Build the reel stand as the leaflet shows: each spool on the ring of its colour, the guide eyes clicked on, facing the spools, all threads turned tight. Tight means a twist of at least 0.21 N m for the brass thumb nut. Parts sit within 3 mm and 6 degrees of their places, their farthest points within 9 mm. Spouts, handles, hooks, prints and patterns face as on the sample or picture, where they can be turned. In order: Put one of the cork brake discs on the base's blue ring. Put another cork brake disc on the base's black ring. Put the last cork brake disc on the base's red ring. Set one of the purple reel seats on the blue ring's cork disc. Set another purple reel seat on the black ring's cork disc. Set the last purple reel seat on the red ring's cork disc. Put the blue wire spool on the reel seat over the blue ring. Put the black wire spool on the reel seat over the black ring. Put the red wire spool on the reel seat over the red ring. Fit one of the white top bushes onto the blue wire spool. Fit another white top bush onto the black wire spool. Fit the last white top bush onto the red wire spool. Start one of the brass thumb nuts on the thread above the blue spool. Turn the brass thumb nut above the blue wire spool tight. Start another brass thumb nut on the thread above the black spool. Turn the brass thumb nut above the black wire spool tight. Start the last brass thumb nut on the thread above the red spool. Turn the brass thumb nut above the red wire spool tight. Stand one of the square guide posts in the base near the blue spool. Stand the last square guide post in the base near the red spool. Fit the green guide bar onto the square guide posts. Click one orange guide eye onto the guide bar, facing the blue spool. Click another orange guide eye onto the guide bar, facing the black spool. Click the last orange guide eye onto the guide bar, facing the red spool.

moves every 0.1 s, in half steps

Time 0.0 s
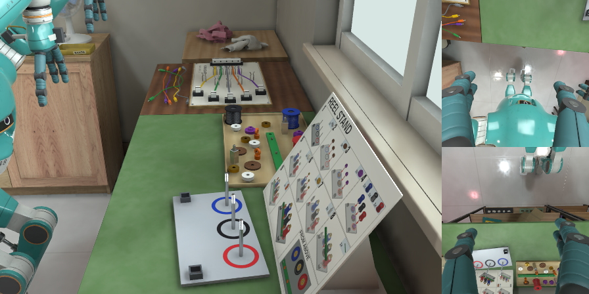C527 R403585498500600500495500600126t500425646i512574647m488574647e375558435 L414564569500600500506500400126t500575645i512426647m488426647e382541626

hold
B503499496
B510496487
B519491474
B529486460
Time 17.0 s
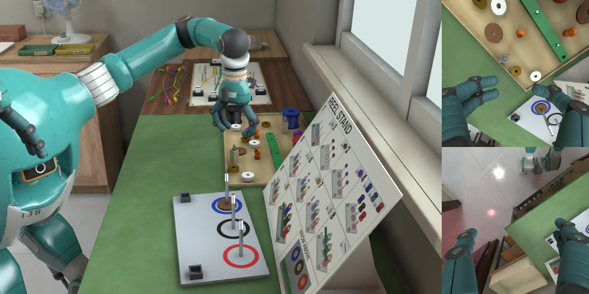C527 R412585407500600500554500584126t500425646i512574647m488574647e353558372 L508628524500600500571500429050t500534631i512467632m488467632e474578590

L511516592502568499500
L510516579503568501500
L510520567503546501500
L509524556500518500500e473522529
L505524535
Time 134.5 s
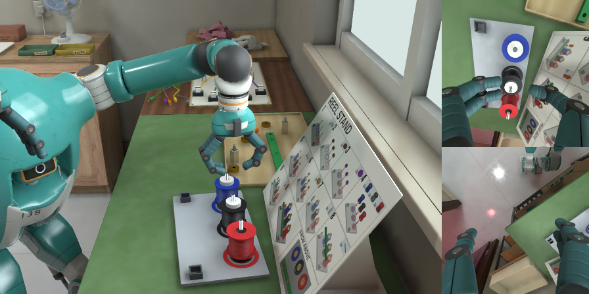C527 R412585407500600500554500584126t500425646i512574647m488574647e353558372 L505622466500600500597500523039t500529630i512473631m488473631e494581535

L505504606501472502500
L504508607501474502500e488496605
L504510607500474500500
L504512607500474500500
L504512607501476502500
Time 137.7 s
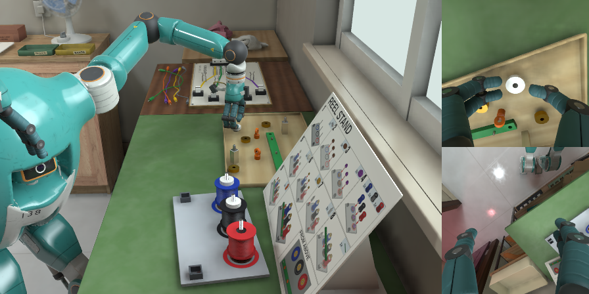C527 R412585407500600500554500584126t500425646i512574647m488574647e353558372 L509651583500600501537499593039t500529630i512473631m488473631e442579612

L502516499
hold
hold
hold
L498502501t500492500i500508500m500509500
Li500511500m500511500
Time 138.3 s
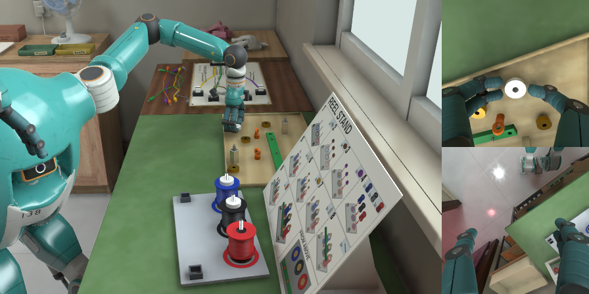C527 R412585407500600500554500584126t500425646i512574647m488574647e353558372 L509653583500600501537499593032t500526630i512476631m488476631e443580612

Lm500507500
Li500505500m500505500
Lt500502499i500499499m500501499
Lt500500498i500500499m500503498
Lt500497497i500502498m500504497
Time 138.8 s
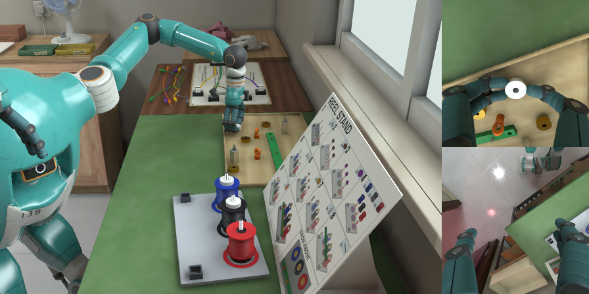C527 R412585407500600500554500584126t500425646i512574647m488574647e353558372 L509653583500600501537499593026t500524629i512481630m488481631e442580612

Li500503498m500503498
Lt500495499i500505499m500505499
Lt500495499
L502498499
L502486499
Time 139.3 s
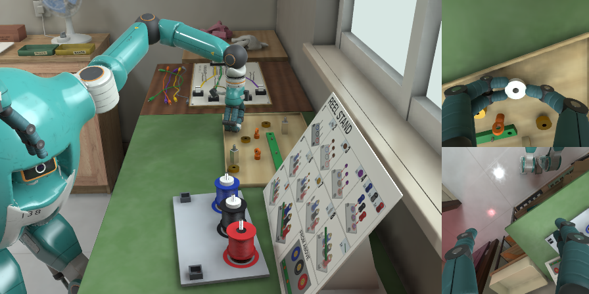C527 R412585407500600500554500584126t500425646i512574647m488574647e353558372 L510653583500600501537499593024t500523629i512482630m488482631e443580612

L500470500t500495498m500505498
L498446501
L499426498
L500414481e506502498
L499412461500502500500
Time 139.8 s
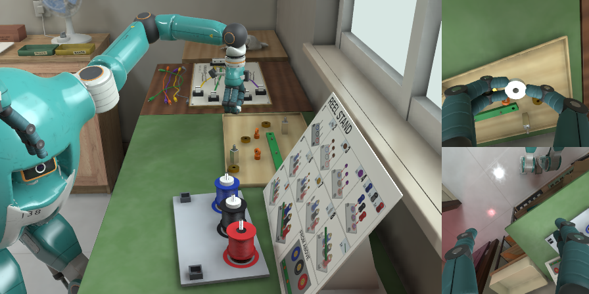C527 R412585407500600500554500584126t500425646i512574647m488574647e353558372 L509634580501600500537499593024t500523629i512482630m488482631e442579612

L500432436501510502500
L500460417501518502500
L499480401500524500500
L499490394500526500500
L498494392498524501500
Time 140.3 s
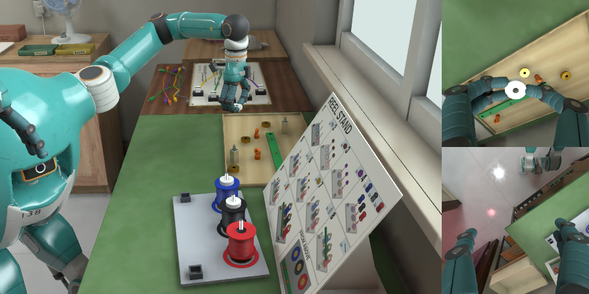C527 R412585407500600500554500584126t500425646i512574647m488574647e353558372 L509626555500600501554499584024t500523629i512482630m488482631e454579607

L497496391498522501500
L499498390500522500500
L500498391500522500500
L500498391498522501500
L500496391498522501500
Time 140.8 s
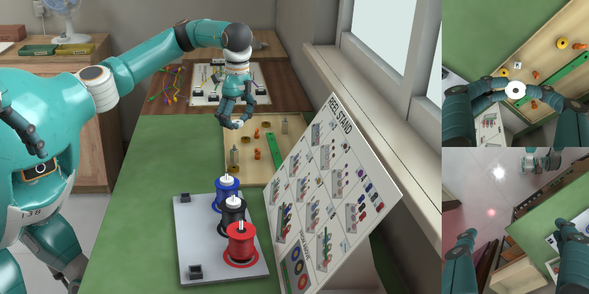C527 R412585407500600500554500584126t500425646i512574647m488574647e353558372 L509625525500600501570500571024t500523629i512482630m488482631e474581592

L498496392500520500500t500495499i500505498e561500421
L497496391500522500500
L498496392499522498500
L500498391499522498500
L500498391500522500500
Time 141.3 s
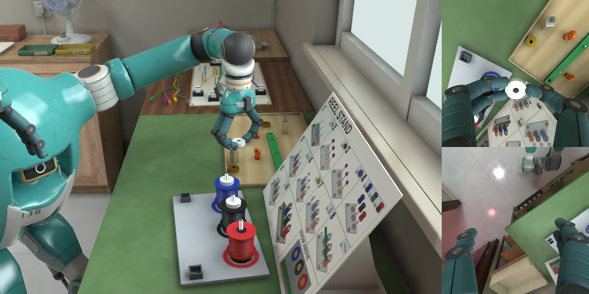C527 R412585407500600500554500584126t500425646i512574647m488574647e353558372 L509624495500600501583499555024t500523630i512483630m488482631e489581568

L499498390500522500500
L498498392499520498500
L498496392497522499500
L500496391498522501500e505494395
L500498391500522500500
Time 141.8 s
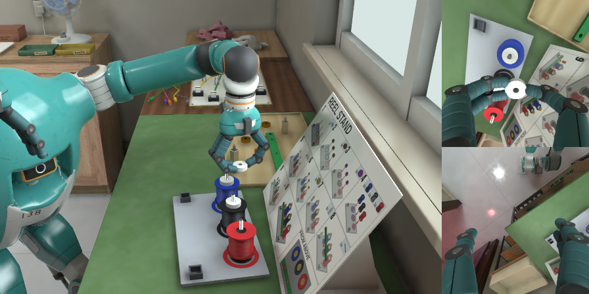C527 R412585407500600500554500584126t500425646i512574647m488574647e353558372 L509624465499600501593500537023t500523630i512483630m488482631e494582538

L498496392499522498500
L498496392499522498500
L499500401499524498500
L498502411499526498500
L500510425499516498500
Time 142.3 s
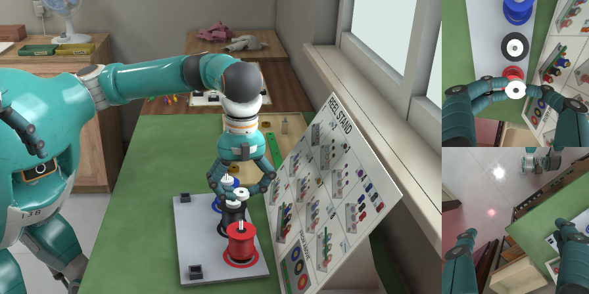C527 R412585407500600500554500584126t500425646i512574647m488574647e353558372 L508624438499600501599500515023t500523630i512483630m488482631e488582509

L500518441
L501520468
L501518490
L502510499
hold
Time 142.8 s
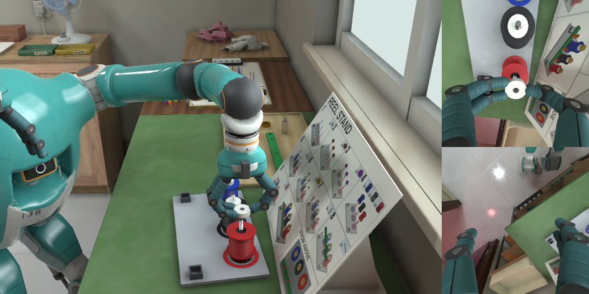C527 R412585407500600500554500584126t500425646i512574647m488574647e353558372 L508628432500600501599500515023t500523630i512483630m488482631e485584501

hold
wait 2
L497504499499500498500
L496508498498502497500
L497510499
L500510500
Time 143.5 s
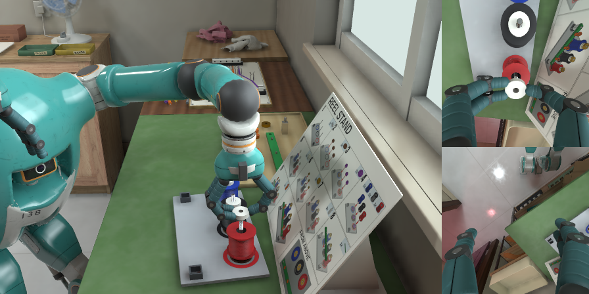C527 R412585407500600500554500584126t500425646i512574647m488574647e353558372 L508629432502600500599498514023t500523630i512483630m488482631e486584502

L500510500
L500508500
hold
L500502500
hold
hold
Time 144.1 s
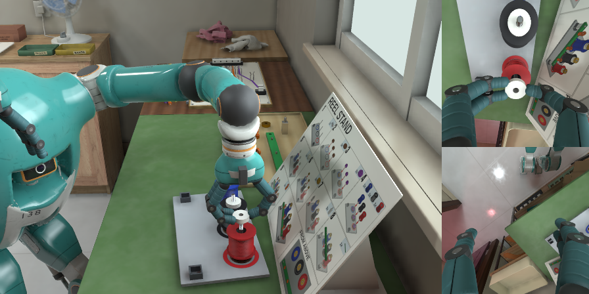C527 R412585407500600500554500584126t500425646i512574647m488574647e353558372 L508631432502600500599498514023t500523630i512483630m488482631e486585502

hold
L500508500
L500518500
L501522502
L501522502
L500522500
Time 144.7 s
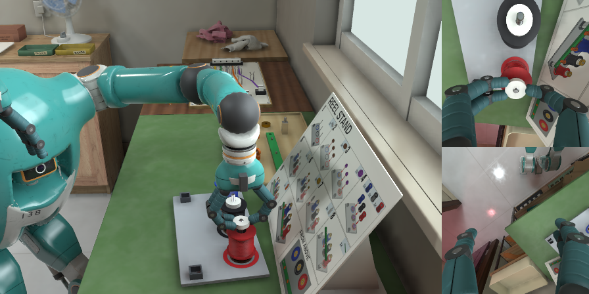C527 R412585407500600500554500584126t500425646i512574647m488574647e353558372 L508635432502600500599498514023t500523630i512483630m488482631e487587503

L500518500
L500510500
hold
hold
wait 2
Lt500497499i500502499m500502500
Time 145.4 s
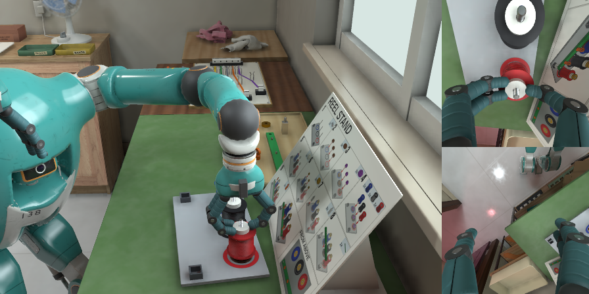C527 R412585407500600500554500584126t500425646i512574647m488574647e353558372 L508638432502600500599498514023t500523630i512483630m488482631e487589503

L500498500t500501500i500501500m500501500
L500496500t500502500i500498500m500498500
L500492500t500503500i500497500m500497500
L500482500t500503500i500496500m500496500
L500468500t500506500i500491500m500492500
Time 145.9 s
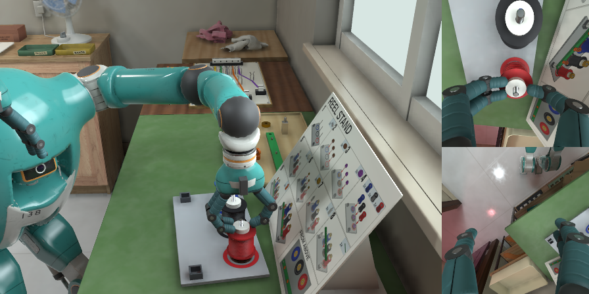C527 R412585407500600500554500584126t500425646i512574647m488574647e353558372 L508636432502600500599498514029t500526630i512480631m488479631e487588503

L499448503t500503499
L499434510498498501500
L502446537500492500500
L505470563500486500500t500499500
L507488574500476500500
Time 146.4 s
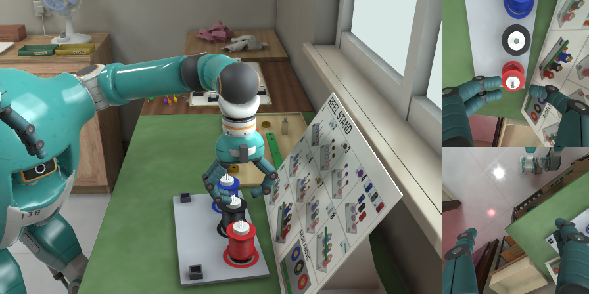C527 R412585407500600500554500584126t500425646i512574647m488574647e353558372 L508623439502600499598498520040t500529629i512472631m488473631e489581510

L506500577501466502500
L505506587501464502500
L507508600501464502500
L508510606499464503500
L508512606499464503500
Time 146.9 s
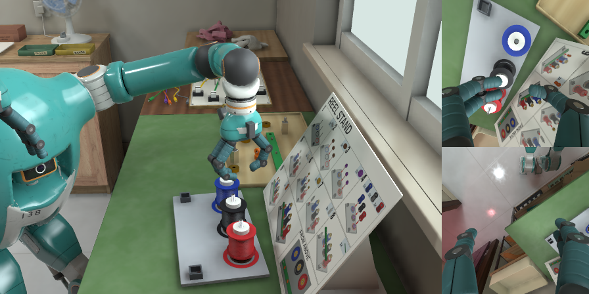C527 R412585407500600500554500584126t500425646i512574647m488574647e353558372 L510624464502600500586499551039t500528629i512472631m488472631e494582536

L507510604501464502500e494494603
L507510604501464502500e488496600
L507508604501464502500e481498600
L510510605501464502500
L509510603500464500500
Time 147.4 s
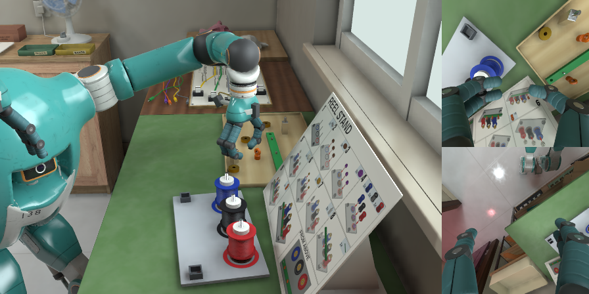C527 R412585407501600500554500584126t500425646i512574647m488574647e353558372 L512626493501600500564499577039t500528629i512472631m488472631e490582564

L507510604500464500500
L507510604501464502500
L508510606501464502500
L508510606501464502500
L507510604501464502500
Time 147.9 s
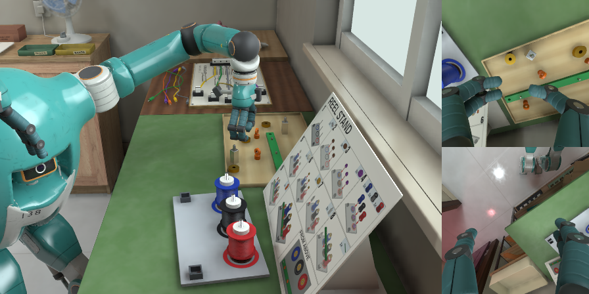C527 R412585407500600500554500584126t500425646i512574647m488574647e353558372 L514629523501600500534500594039t500528629i512472631m488472631e478582587

L507510604500464500500
L509510603500464500500
L507510597501464502500
L506510588501466502500
L506510572500468500500
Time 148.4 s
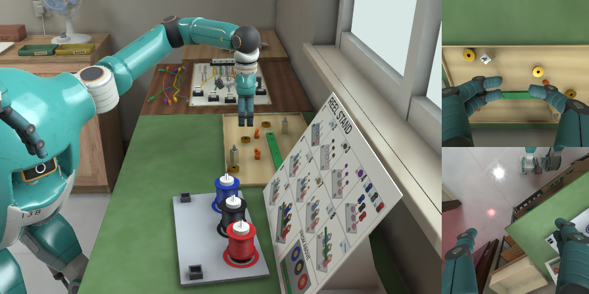C527 R412585407500600500554500584126t500425646i512574647m488574647e353558372 L516632550500600500500500600039t500528629i512472631m488472631e462579601

L504516559500472500500
L505528549500484500500e477504517
L505538544
L503534527
L500524512502500499500
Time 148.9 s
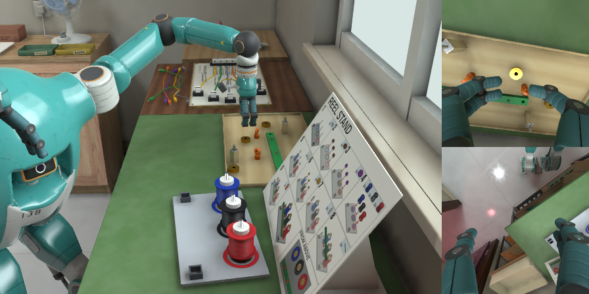C527 R412585407500600500554500584126t500425646i512574647m488574647e353558372 L517639562500600500487500599039t500528629i512472631m488472631e456579606

L499512503
L500504500
hold
hold
hold
L499518498
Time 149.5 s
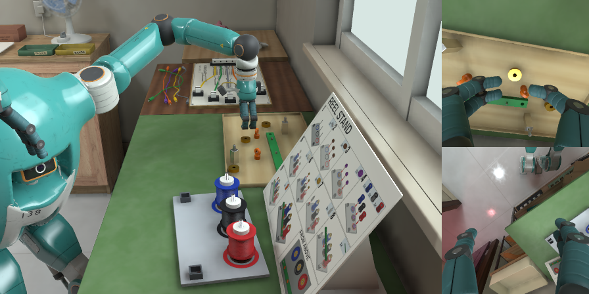C527 R412585407500600500554500584126t500425646i512574647m488574647e353558372 L517641563500600501487499599039t500528629i512472631m488472631e456579606

L498538497
L499548498
L500548500
L500540500
L500530500
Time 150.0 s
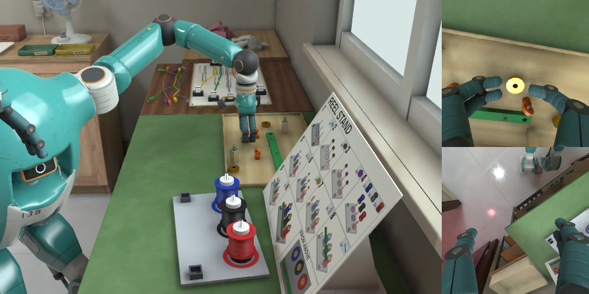C527 R412585407500600500554500584126t500425646i512574647m488574647e353558372 L516652562500600501487499599039t500528629i512472631m488472631e457579605

L500516500
hold
hold
L499500498t500496500i500504500m500505499
L500502500t500488500i500512500m500513499
L500502500i500512500
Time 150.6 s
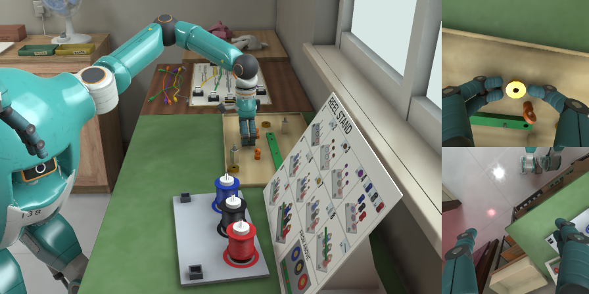C527 R412585407500600500554500584126t500425646i512574647m488574647e353558372 L516654562500600501487499599031t500525629i512476631m488477631e457579605

Lt500491500i500505500m500505500
Lt500505500
Lt500503498i500502498m500503498
Lt500499497i500505497m500506497
Lt500495497i500506497m500506497
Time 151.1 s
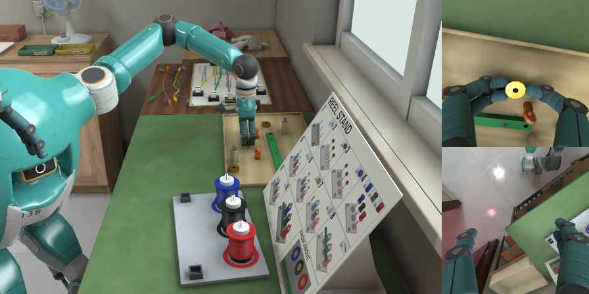C527 R412585407500600500554500584126t500425646i512574647m488574647e353558372 L516655562500600501487499599023t500523629i512482630m488482630e457579605

Lt500497499i500503499m500503499
Lt500495498i500505499m500505499
L500496500
L500486500
L500472500t500494498i500505498m500505498
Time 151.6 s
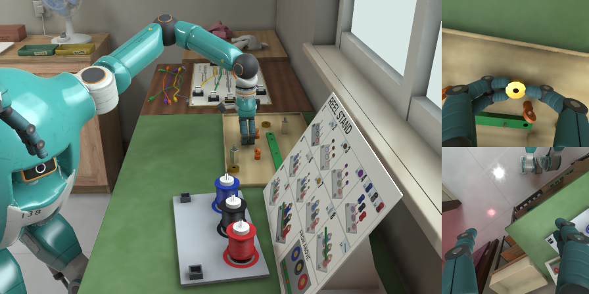C527 R412585407500600500554500584126t500425646i512574647m488574647e353558372 L516653562500600501487499599021t500522629i512484630m488484630e457579605

L500450500
L499432498m500506498
L498418489e501506502
L496412474t500493498i500506498
L491428444501506502500t500492497m500507497
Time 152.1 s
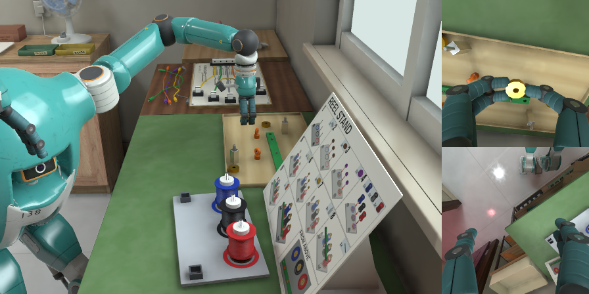C527 R412585407500600500554500584126t500425646i512574647m488574647e353558372 L516637561501600500487500599021t500522629i512484630m488484631e457579605

L485452417501514502500
L484472404500518500500
L482486400500518500500i500507497
L481492396500516500500
L481496396500516500500
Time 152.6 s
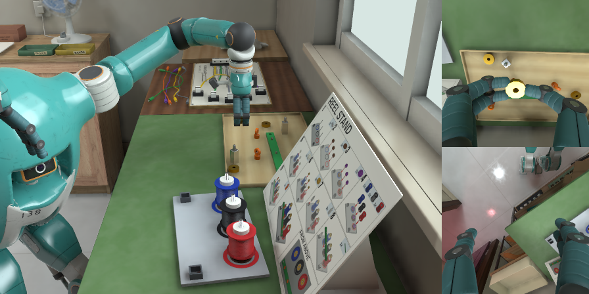C527 R412585407500600500554500584126t500425646i512574647m488574647e353558372 L511627534500600501502499600020t500521629i512484630m488484631e471580595

L482496398500516500500
L482496398500516500500
L481494396500516500500e552500425
L482494398498514501500
L482494398498514501500
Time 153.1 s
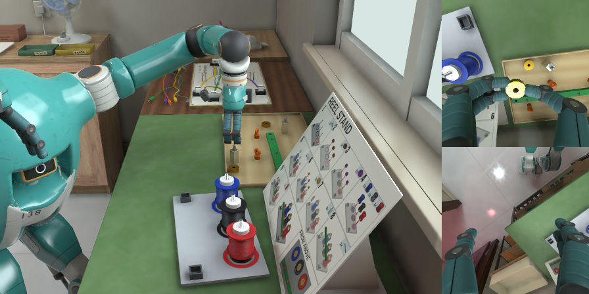C527 R412585407500600500554500584126t500425646i512574647m488574647e353558372 L507626506500600501517499599020t500521629i512484630m488484631e485581575

L481496399500516500500
L483498402500518500500
L483502406500520500500
L487510423
L491516444499504498500
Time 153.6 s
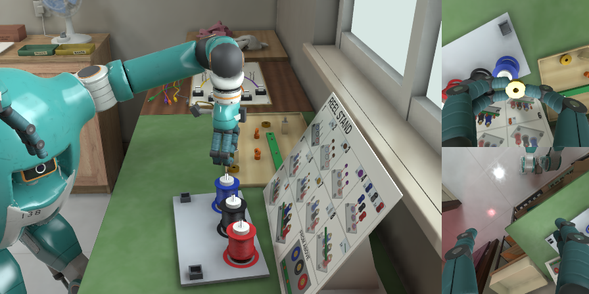C527 R412585407500600500554500584126t500425646i512574647m488574647e353558372 L502626480500600502531498595020t500521629i512484630m488484631e494583551

L493518471e503500479
L497516492
L500510500
L501504502
hold
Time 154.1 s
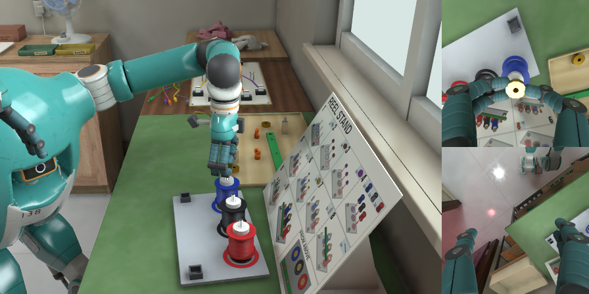C527 R412585407500600500554500584126t500425646i512574647m488574647e353558372 L501630476501600501532498595020t500521629i512484630m488484631e494583549

hold
hold
L503504501498500501500
L503508501
L502510499
L500510500
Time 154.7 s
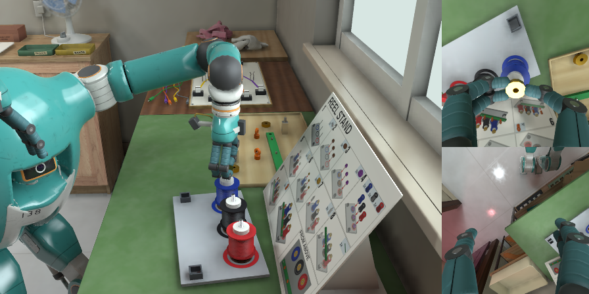C527 R412585407500600500554500584126t500425646i512574647m488574647e353558372 L502631476500600501532499595020t500521629i512484630m488484631e494584549

L500508500
hold
hold
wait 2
L500504500499500498500
L500508500
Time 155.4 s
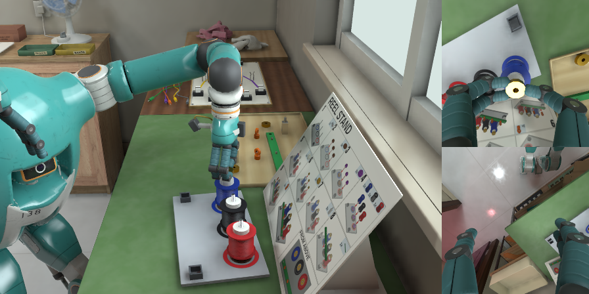C527 R412585407500600500554500584126t500425646i512574647m488574647e353558372 L502632476501600500532499595020t500521629i512484630m488484631e494584549

L500510500501500497500
L500508500
L500504500
hold
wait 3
L500502500500524500500
